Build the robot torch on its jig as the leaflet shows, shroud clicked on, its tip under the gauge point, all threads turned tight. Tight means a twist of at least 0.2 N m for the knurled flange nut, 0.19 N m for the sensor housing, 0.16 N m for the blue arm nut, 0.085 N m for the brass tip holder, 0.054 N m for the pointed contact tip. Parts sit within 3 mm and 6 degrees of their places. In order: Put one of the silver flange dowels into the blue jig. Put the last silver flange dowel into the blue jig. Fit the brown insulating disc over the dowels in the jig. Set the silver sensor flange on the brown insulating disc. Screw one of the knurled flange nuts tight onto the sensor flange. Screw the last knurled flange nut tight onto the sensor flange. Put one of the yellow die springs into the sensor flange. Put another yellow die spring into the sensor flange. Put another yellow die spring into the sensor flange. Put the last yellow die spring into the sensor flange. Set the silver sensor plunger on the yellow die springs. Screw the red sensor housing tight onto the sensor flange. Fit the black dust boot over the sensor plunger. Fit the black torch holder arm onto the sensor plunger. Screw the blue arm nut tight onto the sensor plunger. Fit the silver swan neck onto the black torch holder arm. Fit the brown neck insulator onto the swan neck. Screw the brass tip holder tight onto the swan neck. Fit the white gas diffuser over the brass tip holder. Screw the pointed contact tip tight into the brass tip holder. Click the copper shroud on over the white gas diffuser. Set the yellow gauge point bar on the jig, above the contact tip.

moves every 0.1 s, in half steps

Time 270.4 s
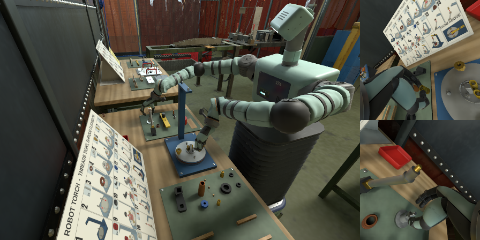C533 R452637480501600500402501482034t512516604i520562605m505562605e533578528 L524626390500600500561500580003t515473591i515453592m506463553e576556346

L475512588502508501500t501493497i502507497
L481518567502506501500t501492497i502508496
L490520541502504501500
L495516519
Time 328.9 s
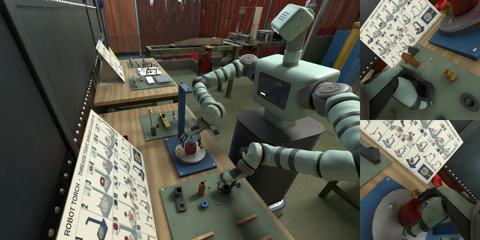C533 R516635405500600500400500496067t512499605i520579605m505579606e531587481 L551651357500600500594500534036t513486605i520437606m505438605e614568316

R502496504500504500500
hold
hold
L500494503
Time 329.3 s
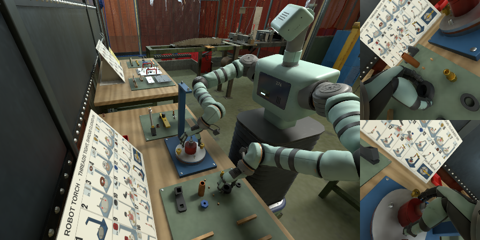C533 R516635405501600500400501498067t512500605i520579605m505579606e531587480 L551651357500600500594500534036t513486605i520438605m505438605e614568316

R503494503 L500490503
R503482503 L502486501
R500468503 L502482501
R504448511 L498468509
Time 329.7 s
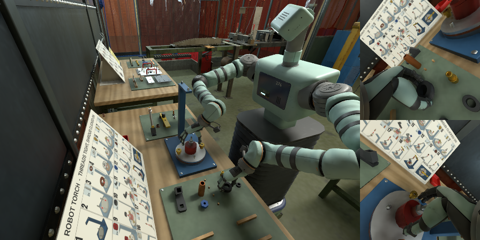C533 R516631406500600500400500498067t512500605i520579605m505579606e531585480 L551648357500600500594500534036t513486605i520438605m505438605e615567315

R511428522502498501500 L490450518
R518416535 L478436536500502500500
R523410547503496500500 L466428555500504500500
R527406556506496499500 L457430565498504499500e438468529
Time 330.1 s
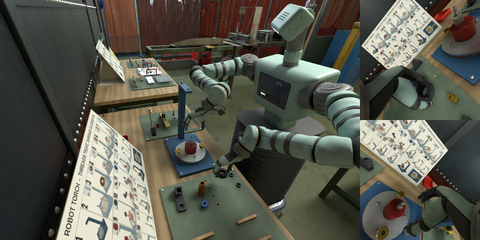C533 R520612414499600501400500495067t512500605i520579605m505579606e527573486 L545634366500600500595500532036t513486605i520438605m505438605e610561317

R526406557506496499500 L453434570498504499500e430470538
R527406556506496499500 L449438575500504500500e429474543
R527406556506496499500 L448444579e428478550
R524410559506496499500e509402552 L447450581500504500500e429480558
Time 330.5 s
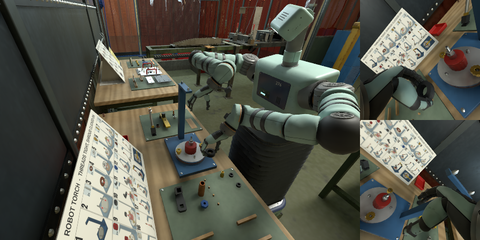C533 R526592426498600504400499492067t512500605i520579605m505579606e526554495 L533622382500600500595500530036t513486605i520438605m505438605e594555327

R522412565506494499500 L447452581500506500500
R511426579506494499500 L446462582
R495444589506494499500 L443474585500504503500
R477468595508494499500e520508599 L452498572500504503500
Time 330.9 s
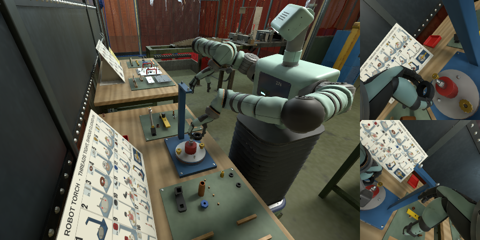C533 R526578444498600507401499487067t512500605i520579605m505579606e530540513 L521616401500600499596500527036t513486605i520438605m505438605e580552342

R460486596508492499500e523536599 L465522552
R440494580507492501500e521548582 L480534528502502501500
R420496556509492502500 L494532508
R408498530509492502500 L503520497
